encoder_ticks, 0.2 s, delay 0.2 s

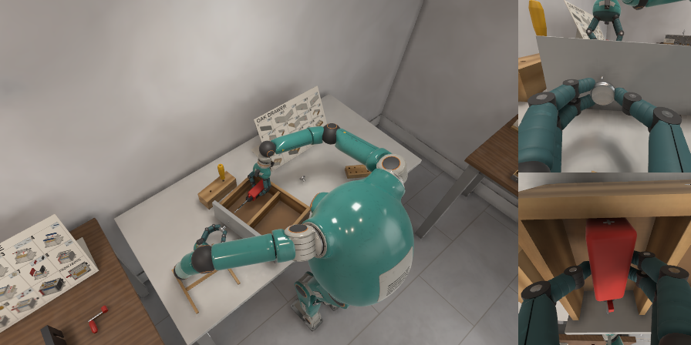R joints 93 24 -68 81 -93 76 60, 465 111 97, -6 30 -95, -97 -24 -1, 34, tips 0 -21 142, 12 30 148, -12 30 148. L joints 71 78 -124 69 -141 -92 -64, 399 365 69, 24 -97 -2, -97 -24 1, 20, tips 0 19 144, 12 -19 146, -12 -18 145. Torso joints 450. Base. Camera -252 625 1403, 48 -35 -80, -61 -79 -2
3108,2323,1273,2974,986,2910,2729,34,0,-21,142,12,30,148,-12,30,148,2859,2934,635,2835,445,998,1315,20,0,19,144,12,-19,146,-12,-18,145,450,0,0,2048

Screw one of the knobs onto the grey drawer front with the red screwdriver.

3077,2317,1260,2961,970,2879,2704,20,0,17,118,12,-10,131,-12,-10,132,2859,2934,635,2835,445,998,1315,5,0,-13,127,12,9,132,-12,10,132,450,0,0,2048
